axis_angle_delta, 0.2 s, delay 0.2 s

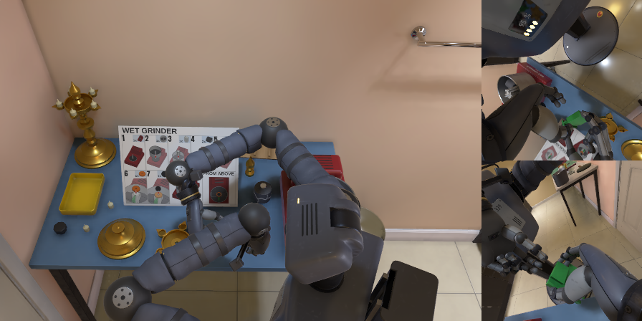R 332 -116 230, -84 -17 -52, -5 97 -24, 51, tips 15 12 124, 23 79 125, 6 78 125, -10 43 56, -22 42 51. L 285 -105 262, 68 -21 -70, 73 23 64, 44, tips 15 -18 124, 24 -76 125, 6 -77 125, -10 -41 66, -22 -39 59. Base. Camera 59 448 1254, 26 -62 -75, -91 -41 3

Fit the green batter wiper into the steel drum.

right position: 0.0 0.0 0.0; gripper: 3.7; thumb: 0.2 2.4 -0.4; index: -0.1 -1.2 -0.1; middle: -0.1 -1.1 -0.2; ring: 0.0 0.0 0.0; little: 0.1 -0.1 0.1
left position: 2.4 -0.7 -2.1; rotation: 0.17 0.98 0.06 1.9; gripper: 3.0; thumb: 0.0 -0.7 0.0; index: 0.0 0.9 0.0; middle: 0.0 0.7 0.0; ring: 0.0 0.0 0.0; little: 0.0 0.0 -0.1
